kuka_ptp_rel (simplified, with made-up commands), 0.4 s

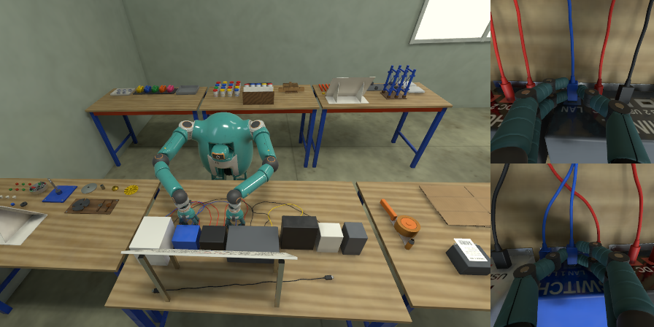R joints 91 36 -74 60 91 -83 -50, 593 -123 909, 1 4 -100, -3 100 4, 9, tips 0 -14 144, 12 13 145, -12 12 146. L joints 87 36 -66 61 83 -87 -50, 592 121 909, 3 -4 -100, 5 100 -4, 10, tips 0 14 144, 12 -13 146, -12 -12 146. Torso joints 475. Base. Camera 1346 267 1966, -78 -7 -63, -6 100 -4

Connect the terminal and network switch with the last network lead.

R: PTP_REL {A1 0.33, A2 -1.53, A3 0.10, A4 -3.50, A5 0.20, A6 -0.39, A7 -1.53}
R: GRIP(0.0)
L: PTP_REL {A1 0.42, A2 -1.18, A3 0.01, A4 -2.85, A5 -0.05, A6 0.14, A7 -1.60}
L: GRIP(0.0)
